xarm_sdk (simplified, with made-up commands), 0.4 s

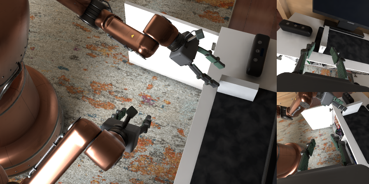R 669 -57 678, 0 71 -71, 100 0 0, 66. L 861 225 581, 77 0 -63, 0 -100 0, 66. Camera 881 -548 1829, -17 44 -88, 95 32 -3
right.set_servo_cartesian([669.4, -57.3, 678.0, 179.8, -44.9, 90.0])
right.set_gripper_position(406)
left.set_servo_cartesian([861.2, 224.7, 581.0, -179.9, -50.7, -0.3])
left.set_gripper_position(406)

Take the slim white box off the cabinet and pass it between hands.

right.set_servo_cartesian([669.4, -57.2, 677.6, 179.8, -44.9, 90.0])
left.set_servo_cartesian([897.3, 223.6, 554.0, -179.9, -50.0, -0.2])
left.set_gripper_position(128)
